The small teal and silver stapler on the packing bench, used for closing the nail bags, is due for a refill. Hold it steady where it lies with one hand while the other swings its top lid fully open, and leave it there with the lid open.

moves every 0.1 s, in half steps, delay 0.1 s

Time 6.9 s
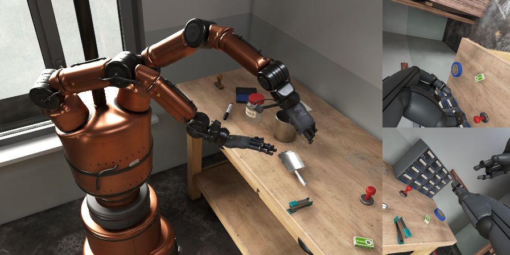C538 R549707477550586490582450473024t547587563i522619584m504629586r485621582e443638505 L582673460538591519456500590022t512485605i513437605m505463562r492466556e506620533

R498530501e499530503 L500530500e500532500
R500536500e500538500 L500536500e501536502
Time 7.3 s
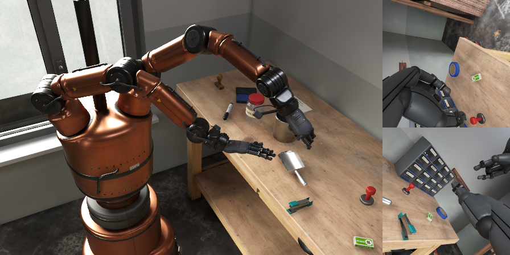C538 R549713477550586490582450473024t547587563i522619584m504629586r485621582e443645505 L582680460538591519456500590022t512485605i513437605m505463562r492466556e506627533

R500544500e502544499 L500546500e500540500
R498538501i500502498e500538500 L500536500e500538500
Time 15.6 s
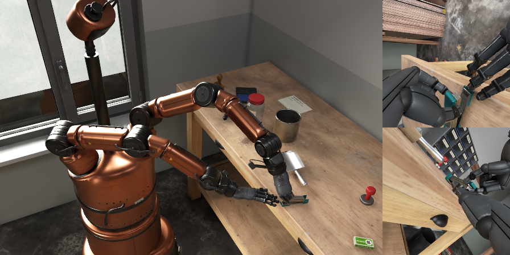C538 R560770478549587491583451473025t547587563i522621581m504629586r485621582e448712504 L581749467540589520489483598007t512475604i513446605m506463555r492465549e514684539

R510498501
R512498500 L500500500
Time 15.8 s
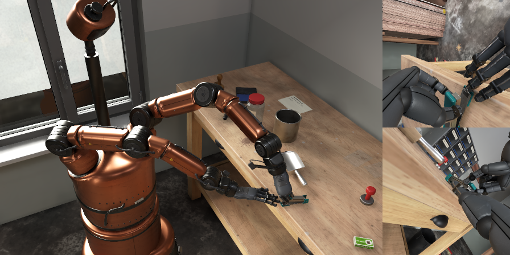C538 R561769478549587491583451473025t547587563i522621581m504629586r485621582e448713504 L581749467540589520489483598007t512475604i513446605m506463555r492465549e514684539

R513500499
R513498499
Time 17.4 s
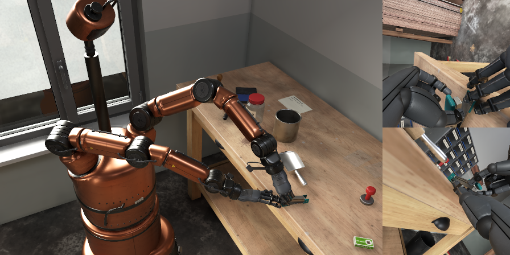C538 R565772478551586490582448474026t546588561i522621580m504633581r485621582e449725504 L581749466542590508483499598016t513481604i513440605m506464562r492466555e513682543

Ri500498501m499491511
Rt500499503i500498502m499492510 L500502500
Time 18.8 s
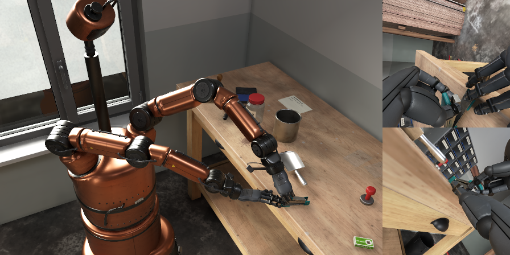C538 R565772478551585490581448474026t547587563i523620582m503631583r485621582e449725504 L581750466541591508481500598002t513472603i514451603m506463555r492466550e513682543

L504484500t503478491i503518492m500499498r500499498
Rt499500500 L503486501502500499500t502482492i502514493
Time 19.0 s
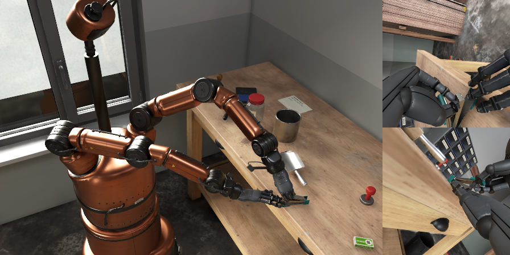C538 R565771478551585490581448474026t547587563i522620582m503631583r485621582e449725504 L582748466542591507481500598000t514467601i516454603m506463554r492465549e513682543

Rt499500500i500500499 L505486501t500492497i500511495r500499499
Rm501486514 L507480500501500497500t499493498i499509496m500499499
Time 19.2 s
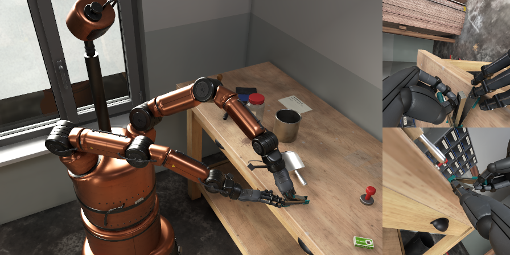C538 R565772478552585490581448474026t547587563i522620582m503631583r485621582e449725504 L582746466542590508481500598000t515463600i517456602m506462553r492465548e513681543

Rm501485514 L510478501501500497500t499501501i498501500m500499498r500499499
Rt499500500 L515472502501500495500t498503502i498498501m500500499
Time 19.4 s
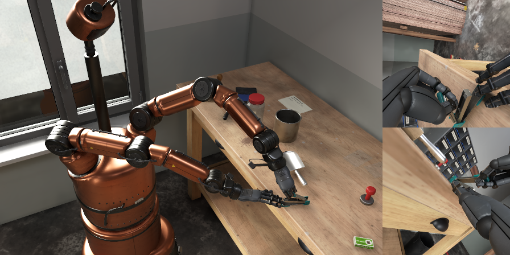C538 R565772478552585490581448474026t547587563i522620581m503631583r485621582e449725504 L583744466543590508481500598000t514464601i515456602m506462553r492464547e513681543

Rm501485515 L523470503502500492500t499502501i499497501m500501501
Ri500500501m501485514 L528470504503500493500t499508502i499492502m500502507r500502505
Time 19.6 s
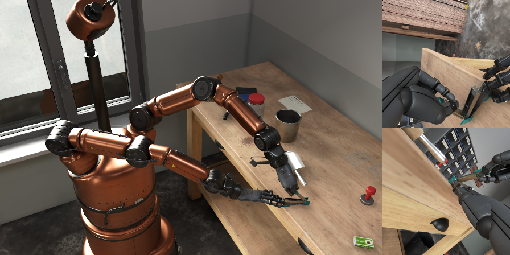C538 R565772478552585489581448474025t546587563i522620581m504630584r485621582e449725504 L585741466545589508481501598000t513466602i514455603m506462552r492464547e513681543

Rm501485515 L532472507503500493500i499493502
Rt499501501i501500500m501483515 L538478510502500492500
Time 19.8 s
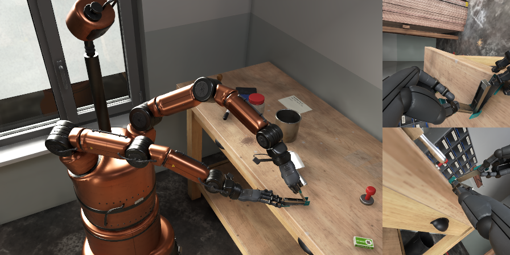C538 R565772478552585489581448474025t546587562i522620581m504630583r485621582e449725504 L589738467547588509481500598000t513470603i514451604m506463556r492465549e513681543

Rm500483516 L543482509502500492500r500500505
Rt499500500 L545488508502500492500m499500502r500500504
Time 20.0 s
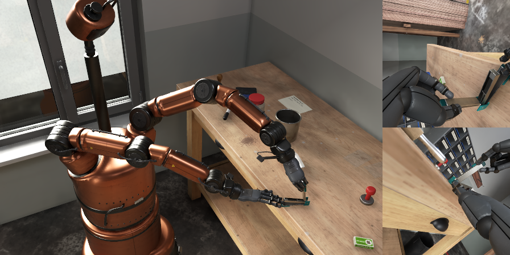C538 R565771478552585489581448474025t546587563i522620582m504630584r485621582e449725504 L593735468550586510481500598005t513473604i513447605m506464558r492466552e514683542

Rt501500500m500483515 L544494507502500492500
Rm500482516 L542500508502500492500
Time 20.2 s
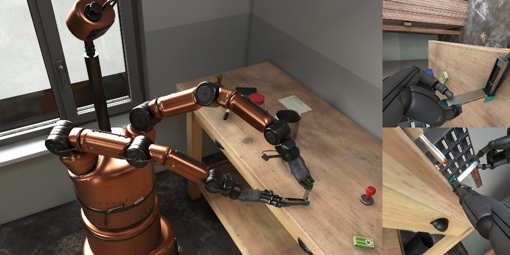C538 R565771477552585489581447474025t545588563i523620581m504630584r485621582e449725504 L598734469553584510481500598006t513474604i513446605m505464559r492466555e515685541

L537504508500500493500i500501500m500500502
L535508507500500493500i500502500
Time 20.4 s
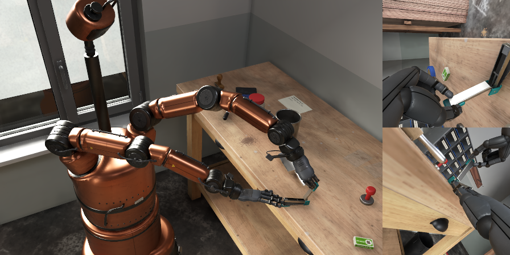C538 R565771477552585489581447474025t547587563i523620581m504630584r485621582e449725504 L602734470555583511481500598006t513474604i513446605m505464560r492466555e516689540

Rm500482516 L529512506501500495500m500500502
L524512504501500495500
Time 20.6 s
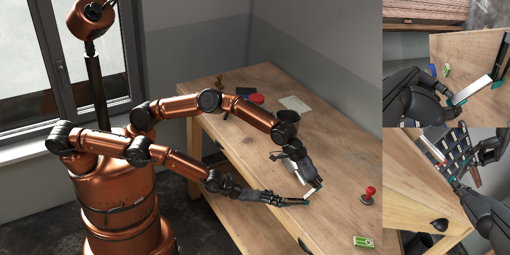C538 R565771478552585489581447474025t547587563i523620581m504630584r485621582e449725504 L606735470557581511481500598006t513474604i513446606m505464561r492466555e518692539

Rm500481516 L520510502
L516508504501500497500
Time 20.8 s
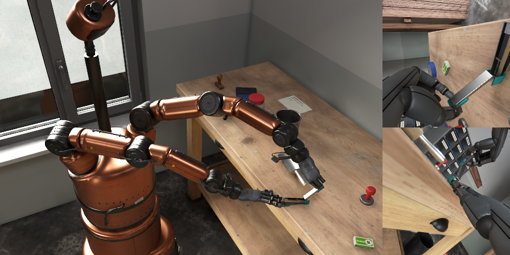C538 R565771477552585489581447475025t547587563i523620581m504630585r485621582e449725504 L608736470558580511482500598005t513474604i513448605m505464562r492466555e519694538

L516512507i499499500
Rm499481516 L514512508
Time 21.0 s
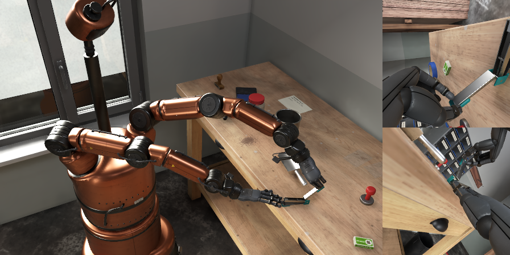C538 R565771478552585489581447475025t547587563i523620581m505629585r485621582e449725504 L609736470559580511482500598004t513474604i514451605m505464562r492466555e519696537

Li499496501
Li499495501
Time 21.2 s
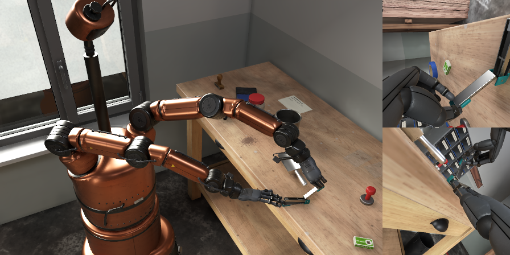C538 R565771478552585490581448475025t547587563i523620581m505629585r485621582e449726504 L609736470559580510482501598003t513474604i514452604m505464562r492466555e519696537

Li498494502
Rm498481516 Lt500507500i498486501
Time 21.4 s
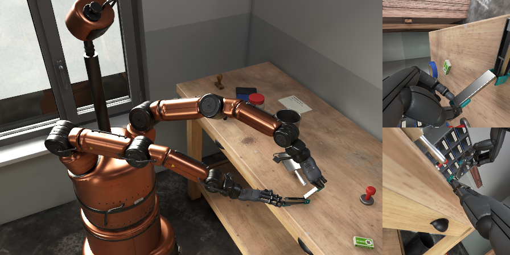C538 R565771478552585489581448475024t547587563i523620581m504629585r485621582e449725504 L609736471559580511482500598004t513474604i513451604m505464562r492466555e519696537

L503506501t500509500i498482501
L499504498i498480501
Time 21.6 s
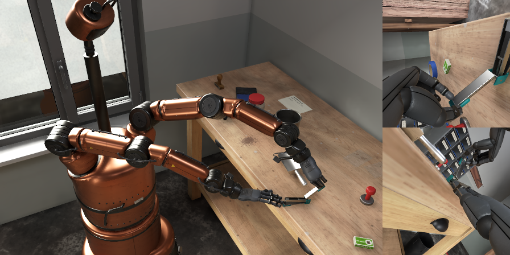C538 R565771478552585489581447475024t547587563i523620581m504629586r485621582e449725504 L609736471559580511482500598009t513477604i513447605m505464562r492466555e519697537

L497498495i500492500
R495518503 Li501502500
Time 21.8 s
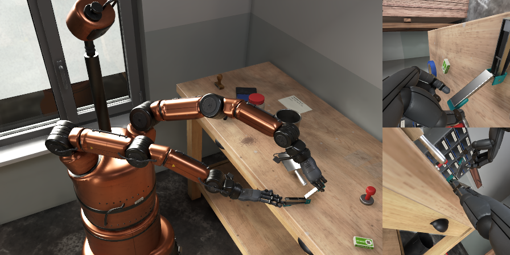C538 R565771478552585489581447475024t547587563i523620581m504629586r485621582e449725504 L609736471559580511481500598021t513482604i512433605m505464562r492466555e519696537

R497516502 L495500499i501506500
R495510503 L486498497
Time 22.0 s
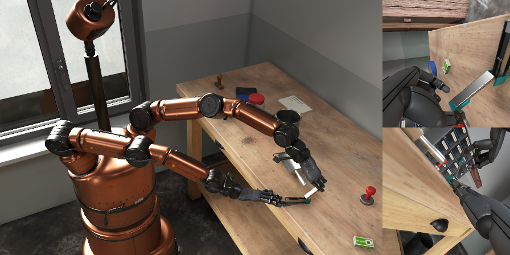C538 R565771478552585489581447475024t547587563i523620581m503628586r485621582e449725504 L609736471559580511481500598021t513483604i512435605m505464562r492466555e519696537

R494508501 L474496495499500503500
R497506502m499484514 L463498492498500508500
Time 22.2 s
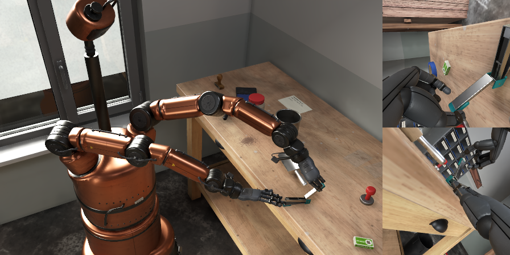C538 R565770478552585489581447475023t547587563i523620581m503627588r485621582e449724504 L607736470559580511481500598020t513483604i513438605m505464562r492466555e518694538

R496504500m499485513 L453502491498500508500
R494504501 L446508488498500508500e485464518
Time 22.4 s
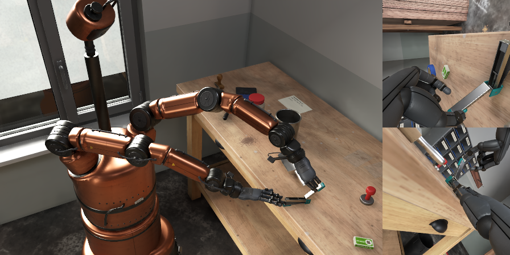C538 R565770478551585489581448475022t547587563i523620581m503625590r485621582e449724504 L602736469556582511481500598019t513483604i513438605m505464562r492466555e517690540

R496504500m499485511 L444516489499500510500
R497504502m499487510 L448526491499500510500
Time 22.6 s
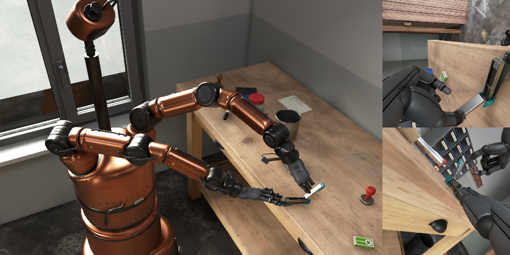C538 R565769478551585490582448474022t547587563i523620581m503624592r485621582e449723504 L596737468554584510482500598019t513483604i513438605m505464562r492466555e515686542

L456536493499500510500
Rm500490507 L466544494498500508500
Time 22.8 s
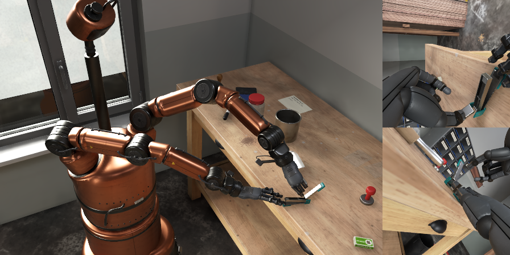C538 R565768478551586490582449474021t547587563i523620581m503622593r485621582e449722504 L590740467551586510482500598019t513483604i513438605m505464562r492466555e514683543

Rm500492506 L484546496498500508500
Rm500493506 L497542499498500508500
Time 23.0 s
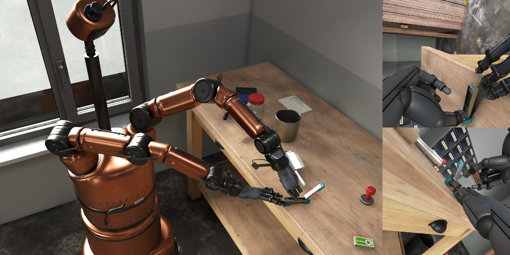C538 R565769478550586490582449474021t547587563i523620581m503622593r485621582e449722504 L587745467548587509482500598019t513483604i513438605m505464562r492466555e513682543

Rm500493505 L505532501499500505500
Rm500494505 L505520501499500503500
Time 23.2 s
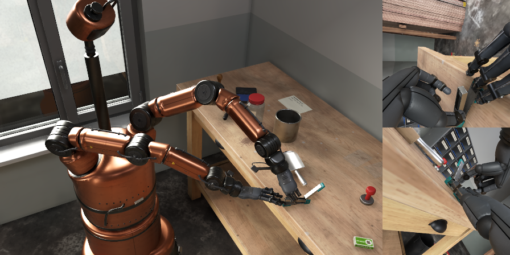C538 R565769478550586490582449474021t547587563i523620581m503623592r485621582e449722504 L587750467546589509481500598019t513483604i513438605m505464562r492466555e514684543

Rm500495504 L503508501
hold
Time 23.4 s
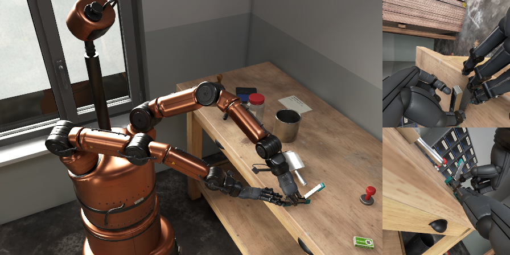C538 R565769478550586490582449474022t547587563i523620581m504623592r485621582e449722504 L587751467545589508481500598019t513483604i513438605m505464562r492466555e515686543

Rm500496503
Rm500497503
Rm500498502 Lt500496500i500505500
Rm500498502 L503500501500502500500
